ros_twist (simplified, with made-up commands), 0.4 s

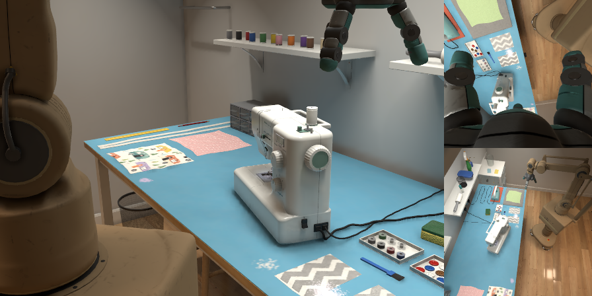R 252 -401 522, 0 0 -100, 0 100 0, 133, tips 0 -80 120, 70 40 120, -70 40 120. Camera -442 -365 600, 93 22 -31, 23 -97 -2

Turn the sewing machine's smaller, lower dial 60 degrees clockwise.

twist: {linear: {x: 0.000, y: 0.000, z: -0.106}, angular: {x: 0.00, y: 0.00, z: 0.00}}
gripper: {position: 0.133}
thumb: {thumb_x: 0.000, thumb_y: 0.000, thumb_z: 0.000}
index: {index_x: 0.000, index_y: 0.000, index_z: 0.000}
middle: {middle_x: 0.000, middle_y: 0.000, middle_z: 0.000}
